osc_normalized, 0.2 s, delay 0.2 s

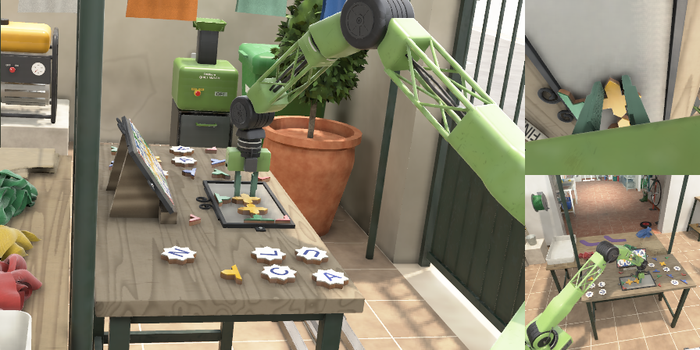R 969 -256 5, 0 0 -100, -72 -69 0, 31. Base. Camera -64 1502 699, 47 -83 -29, -85 -51 9

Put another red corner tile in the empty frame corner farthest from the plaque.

[0.000, 0.000, 0.116, 0.000, 0.000, 0.000, 0.42, 0.000, 0.000, 0.000]
